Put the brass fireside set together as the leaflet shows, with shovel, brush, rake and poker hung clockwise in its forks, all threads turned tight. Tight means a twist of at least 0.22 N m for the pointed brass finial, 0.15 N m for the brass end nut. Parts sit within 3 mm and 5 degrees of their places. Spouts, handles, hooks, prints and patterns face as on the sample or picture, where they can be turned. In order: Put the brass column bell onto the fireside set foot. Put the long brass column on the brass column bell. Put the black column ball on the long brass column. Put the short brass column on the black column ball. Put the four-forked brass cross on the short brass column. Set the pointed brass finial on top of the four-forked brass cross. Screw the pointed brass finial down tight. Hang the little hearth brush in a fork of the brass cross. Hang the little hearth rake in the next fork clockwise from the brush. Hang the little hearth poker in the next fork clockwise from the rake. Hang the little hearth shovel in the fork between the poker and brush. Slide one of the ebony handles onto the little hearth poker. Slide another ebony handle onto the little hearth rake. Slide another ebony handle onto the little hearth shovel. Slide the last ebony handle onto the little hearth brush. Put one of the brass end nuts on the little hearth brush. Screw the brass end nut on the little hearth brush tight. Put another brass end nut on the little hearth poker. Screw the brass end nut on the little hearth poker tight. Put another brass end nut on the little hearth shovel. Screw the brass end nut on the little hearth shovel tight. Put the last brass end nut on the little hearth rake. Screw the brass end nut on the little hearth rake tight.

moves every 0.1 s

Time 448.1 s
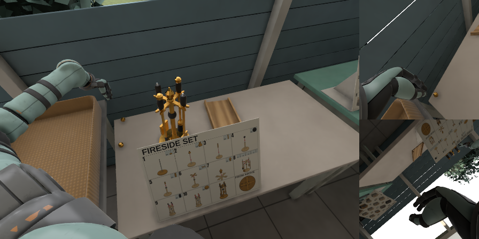C547 R650596262574501567433505574016t513525605i520554605m506553605e601583150 L419617394509599495496496400000t513463605i520457605m505458606e389575303 E532544

hold
hold
hold
R500503500 L500503500
R500509500e500506500 L500508500e498501501
R500516500e500513500 L500516500e497504501
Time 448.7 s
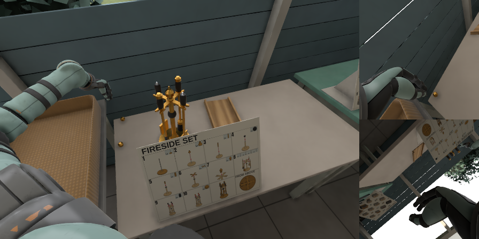C547 R649597261574502567433505574016t513525605i520554605m506553605e601583150 L419617393509599495496496400000t513463605i520457605m505458606e388573303 E532544

R500523500e500519500 L500522500e497509502
R501526500e499523501 L500526500500500500500e498513502
R501527500499500500500e499524501 L500527499e499515502
R500524500e499521501 L501523500500500500500e499514502
R500521499e499519500 L500521500e499513502
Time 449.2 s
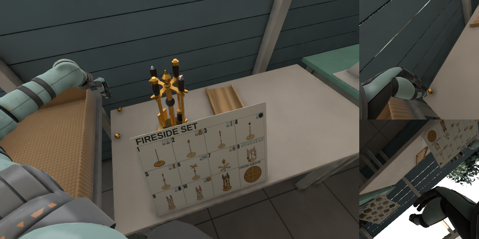C550 R646597256574502568432506573016t513525605i520554605m506553605e597582146 L415618388509599495496495400000t513463605i520457605m505458606e384567298 E532544

R500520499e499519500 L500520499e499513501
R500520500e499519500 L500520499e499514501
R500519500e499519500 L500519500e500513501
R499519499e499518500 L499519500e500513501
R499518499e499518500 L499518499e500514501
